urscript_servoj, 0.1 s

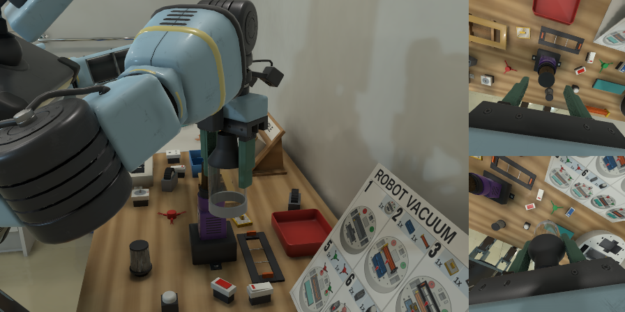R joints 136 37 -82 98 -74 105 -162, 494 -174 1080, 1 0 -100, 73 -69 1, 57. L joints 130 24 -83 100 -78 100 -95, 472 73 1029, 0 0 -100, 13 -99 0, 70. Torso joints 381. Base. Camera 464 -790 1351, 6 93 -37, 100 -6 0
servoj([2.3680, 0.6409, -1.4338, 1.7131, -1.2942, 1.8388, -2.8291]) # right
rq_move(122) # right
servoj([2.2724, 0.4204, -1.4424, 1.7411, -1.3553, 1.7426, -1.6588]) # left
rq_move(93) # left
set_torso([0.381])
set_base([0.000, 0.000, 0.0000])

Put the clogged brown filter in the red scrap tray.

servoj([2.3687, 0.6396, -1.4336, 1.7119, -1.2939, 1.8388, -2.8285]) # right
rq_move(145) # right
servoj([2.2637, 0.4235, -1.4462, 1.7488, -1.3633, 1.7359, -1.6563]) # left
rq_move(102) # left
